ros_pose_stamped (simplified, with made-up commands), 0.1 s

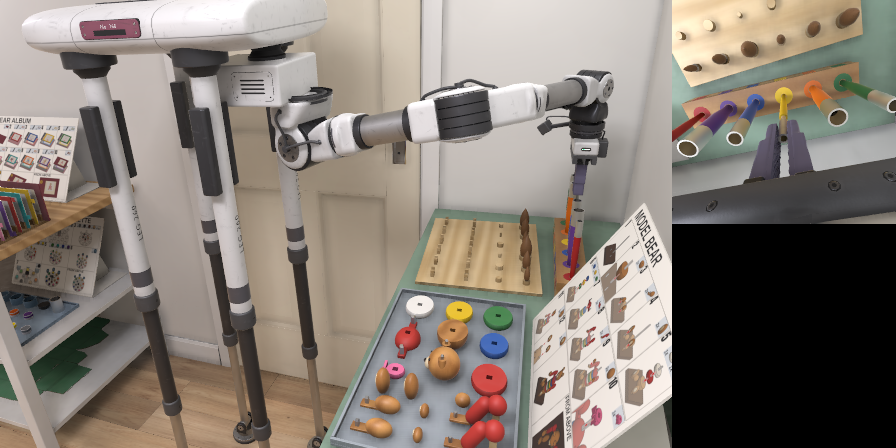R 808 199 181, 0 1 -100, 1 100 1, 10. Base. Camera 685 -1002 615, -33 85 -41, 94 33 -6
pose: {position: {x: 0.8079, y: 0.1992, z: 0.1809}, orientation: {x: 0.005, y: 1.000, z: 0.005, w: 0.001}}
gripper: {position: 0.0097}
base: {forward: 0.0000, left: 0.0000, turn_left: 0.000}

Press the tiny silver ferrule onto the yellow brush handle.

pose: {position: {x: 0.8080, y: 0.1992, z: 0.1724}, orientation: {x: 0.005, y: 1.000, z: 0.005, w: 0.001}}
gripper: {position: 0.0002}
base: {forward: 0.0001, left: 0.0000, turn_left: 0.000}
